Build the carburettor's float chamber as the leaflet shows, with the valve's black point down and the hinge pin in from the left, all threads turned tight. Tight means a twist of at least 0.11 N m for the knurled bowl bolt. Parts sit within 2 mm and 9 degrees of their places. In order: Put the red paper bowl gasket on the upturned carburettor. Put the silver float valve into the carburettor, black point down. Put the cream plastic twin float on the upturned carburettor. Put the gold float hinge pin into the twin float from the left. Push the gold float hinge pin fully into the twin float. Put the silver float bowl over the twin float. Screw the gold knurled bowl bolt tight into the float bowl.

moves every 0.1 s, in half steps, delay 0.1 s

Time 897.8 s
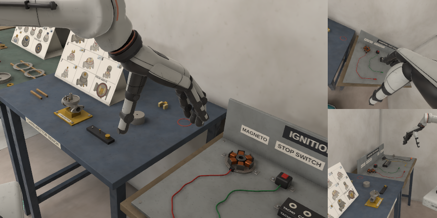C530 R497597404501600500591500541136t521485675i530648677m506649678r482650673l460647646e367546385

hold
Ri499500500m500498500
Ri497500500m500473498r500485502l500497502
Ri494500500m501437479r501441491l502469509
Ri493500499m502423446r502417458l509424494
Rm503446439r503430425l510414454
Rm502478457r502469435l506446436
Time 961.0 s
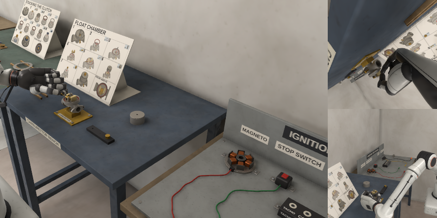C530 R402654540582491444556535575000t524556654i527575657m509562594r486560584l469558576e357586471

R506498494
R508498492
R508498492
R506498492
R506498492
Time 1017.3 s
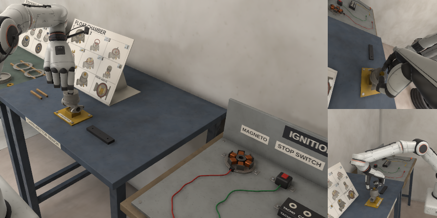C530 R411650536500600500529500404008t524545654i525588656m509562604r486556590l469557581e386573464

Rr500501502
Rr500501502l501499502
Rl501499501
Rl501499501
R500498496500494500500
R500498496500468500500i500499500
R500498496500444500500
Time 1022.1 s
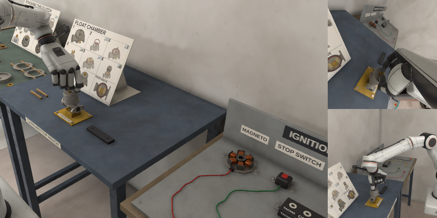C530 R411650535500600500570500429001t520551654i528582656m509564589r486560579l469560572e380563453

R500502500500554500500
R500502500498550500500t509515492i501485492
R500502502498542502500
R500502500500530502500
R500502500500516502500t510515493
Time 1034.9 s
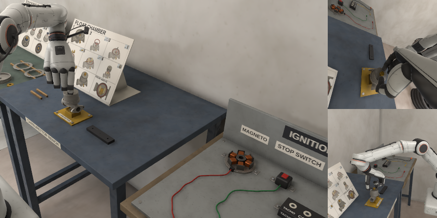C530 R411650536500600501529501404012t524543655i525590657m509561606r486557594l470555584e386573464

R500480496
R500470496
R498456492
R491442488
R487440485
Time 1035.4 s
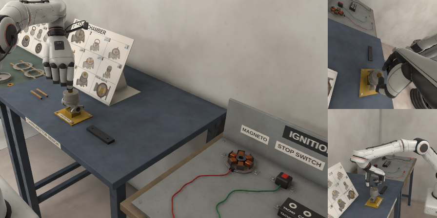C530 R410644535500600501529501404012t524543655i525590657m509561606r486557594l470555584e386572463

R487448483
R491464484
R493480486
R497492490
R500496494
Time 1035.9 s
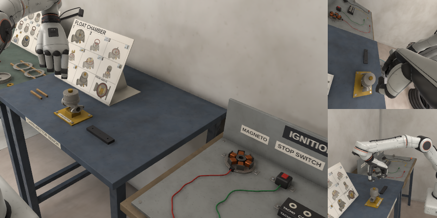C530 R408632532500600501529501404012t524543655i525590657m509561606r486557594l470555584e384568459

hold
hold
hold
hold
hold
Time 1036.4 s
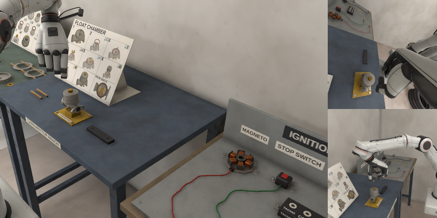C530 R407632532500600501529501404012t524543655i525590657m509561606r486557594l470555584e384568459

R500498496
hold
hold
hold
hold
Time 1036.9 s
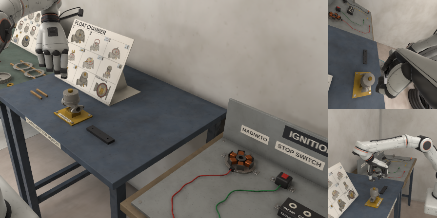C530 R407632532500600501529501404012t524543655i525590657m509561606r486557594l470555584e384568459

done
